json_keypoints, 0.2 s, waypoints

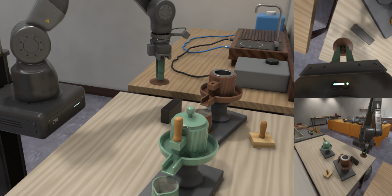R 421 218 923, 0 0 -100, 53 -85 0, 16. Base. Camera 740 -809 1310, -31 86 -40, 94 34 1
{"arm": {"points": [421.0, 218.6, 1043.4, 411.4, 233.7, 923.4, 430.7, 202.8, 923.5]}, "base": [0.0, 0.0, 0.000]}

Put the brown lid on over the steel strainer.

{"arm": {"points": [486.6, 202.8, 1114.1, 481.2, 211.5, 994.1, 491.9, 194.4, 994.1]}, "base": [0.5, 0.5, 0.000]}
